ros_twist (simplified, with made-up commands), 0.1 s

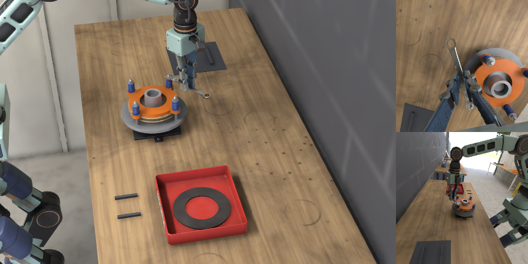R 630 -3 137, 2 1 -100, -83 -56 -2, 13. Base. Camera 363 -1563 1231, 14 76 -63, 98 -19 -1

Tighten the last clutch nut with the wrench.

twist: {linear: {x: -0.023, y: -0.010, z: 0.000}, angular: {x: 0.01, y: -0.02, z: -0.34}}
gripper: {position: 0.000}
cmd_vel: {linear: {x: 0.000, y: 0.000}, angular: {z: 0.00}}
